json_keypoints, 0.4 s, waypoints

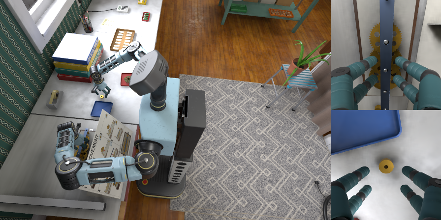R 518 -365 30, -1 0 -100, 97 -24 0, 52, tips 18 -34 131, 19 34 131, -19 34 131, -19 -34 131. L 522 69 81, 0 1 -100, -100 -2 0, 28, tips 18 22 131, 19 -22 131, -19 -22 131, -19 21 131. Base. Camera 60 430 1166, -1 -53 -85, -99 -9 7
{"right": {"points": [518.5, -365.3, 149.6, 482.9, -356.5, 29.7, 552.9, -374.0, 29.4], "thumb": [18.4, -34.3, 130.9], "index": [18.6, 34.0, 130.8], "middle": [-18.6, 33.9, 131.0], "ring": [-18.6, -33.8, 131.1]}, "left": {"points": [522.1, 67.8, 200.7, 498.0, 68.0, 80.7, 546.1, 69.0, 80.7], "thumb": [17.8, 22.4, 131.3], "index": [18.6, -22.0, 131.0], "middle": [-18.6, -22.1, 131.3], "ring": [-18.6, 21.0, 130.9]}, "base": [0.0, 0.0, 0.000]}

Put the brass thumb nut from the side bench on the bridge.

{"right": {"points": [518.5, -365.7, 149.5, 482.9, -357.0, 29.7, 552.9, -374.4, 29.3], "thumb": [18.3, -34.8, 131.0], "index": [18.6, 34.4, 130.6], "middle": [-18.6, 33.9, 130.6], "ring": [-18.6, -34.0, 131.1]}, "left": {"points": [524.5, 97.8, 232.8, 488.2, 97.8, 112.8, 560.6, 98.9, 112.8], "thumb": [18.4, 34.9, 131.1], "index": [18.6, -34.4, 131.0], "middle": [-18.6, -34.5, 131.3], "ring": [-18.6, 34.4, 130.7]}, "base": [0.2, 0.0, 0.000]}
